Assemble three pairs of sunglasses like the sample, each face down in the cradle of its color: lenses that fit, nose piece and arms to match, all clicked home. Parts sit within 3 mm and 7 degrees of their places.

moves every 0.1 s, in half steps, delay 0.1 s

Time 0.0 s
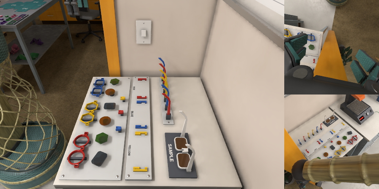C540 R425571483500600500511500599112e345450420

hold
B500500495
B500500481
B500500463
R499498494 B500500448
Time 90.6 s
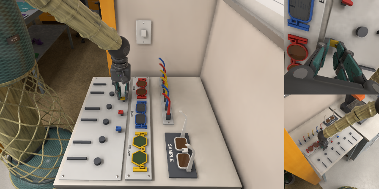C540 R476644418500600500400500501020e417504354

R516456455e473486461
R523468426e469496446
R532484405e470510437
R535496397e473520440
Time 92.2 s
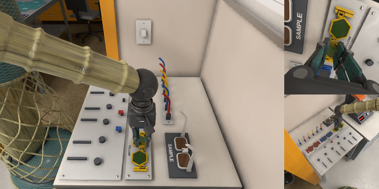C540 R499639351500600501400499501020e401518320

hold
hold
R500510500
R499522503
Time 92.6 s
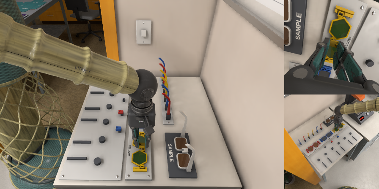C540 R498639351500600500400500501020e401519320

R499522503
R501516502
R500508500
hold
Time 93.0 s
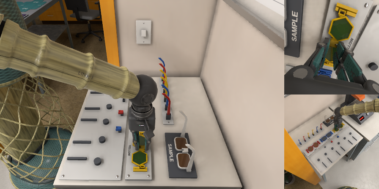C540 R499643351500600500400500501020e403521320

hold
R500518500
R500532500
R498534501500500500500
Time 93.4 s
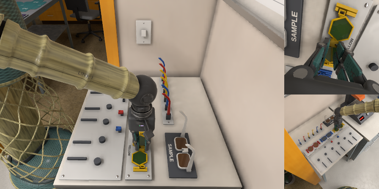C540 R498644351500600500400500502020e403521320

R498530501
R500514500
R500496500e491504489
R498492501
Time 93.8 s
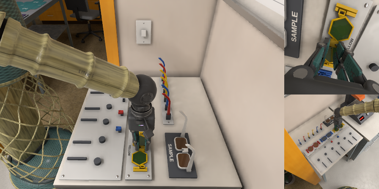C540 R498644351500600499400500502020e403520321

hold
hold
hold
hold
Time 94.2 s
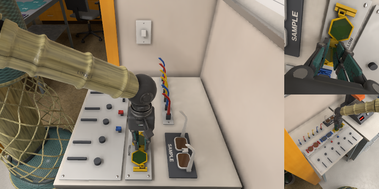C540 R498643351500600500400500501020e402521320

hold
hold
R501502502
R501506502500500500513
R500506500
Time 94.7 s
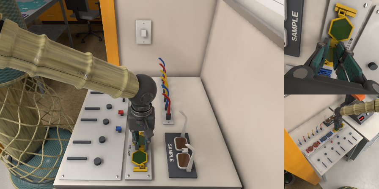C540 R498643351500600500400500501020e403521320

hold
hold
hold
hold
R496482506
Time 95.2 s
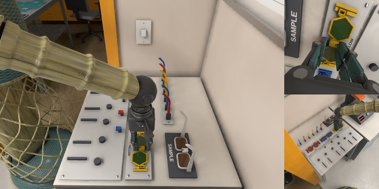C540 R498644351500600500400500501033e403521320

R488464513
R468462533
R444472553500500500503e478458500
R432480567e479458502
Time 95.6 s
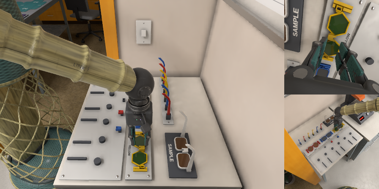C540 R495639354500600500400500501033e400516320

R429488570e483458507
R435494563e489464511
R447500554e494474511
R465510536
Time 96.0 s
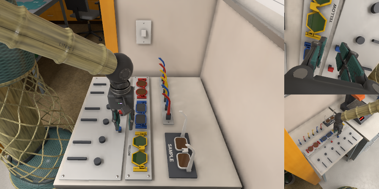C540 R480635369501600500400501502036e396506321

R483520518
R495516504
hold
R500500500
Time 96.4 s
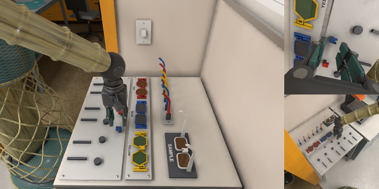C540 R476638373500600500400500502036e397505323

hold
R501502502500498500496
R501512502
R500522500
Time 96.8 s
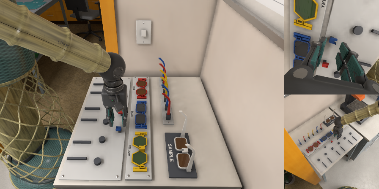C540 R476639373500600500400500501033e397505323

R500524500
R500522500
hold
R501504502
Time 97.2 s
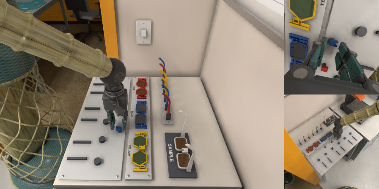C540 R476643373500600500400500501032e399508324

hold
hold
R500500500500500500468
hold
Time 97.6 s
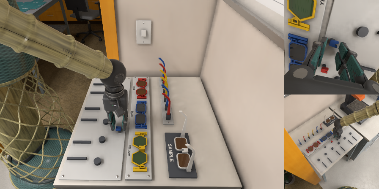C540 R476644373500600500400500501032e400508324

hold
hold
hold
hold
R502480504
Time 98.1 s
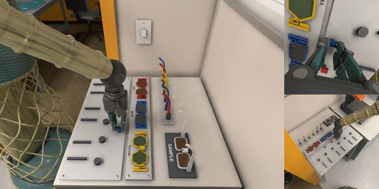C540 R476644373500600500400500501020e400508324

R509462511e492486501
R530458531e509490516
R554466552e533500538
R570480566e551510555
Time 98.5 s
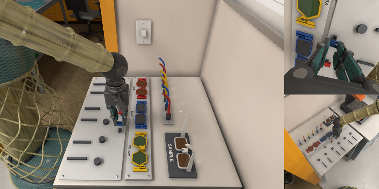C540 R479638376500600500400500501020e400506325

R575496571500502500500e557520559
R566502566e553524556
R555504555e544522549
R534514536e531522533
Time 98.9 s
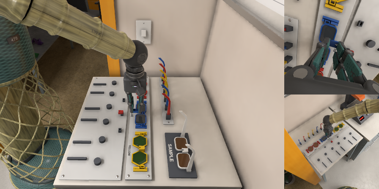C540 R494636391499600500400499502020e411510337

R518522517
R506516504
R500504500
hold
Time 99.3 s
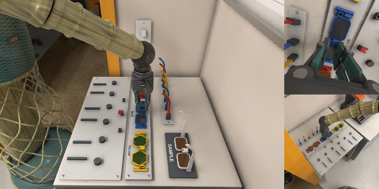C540 R499639395500600500400500502020e416514342

hold
R501512502
R500522500500498500500
R498524501
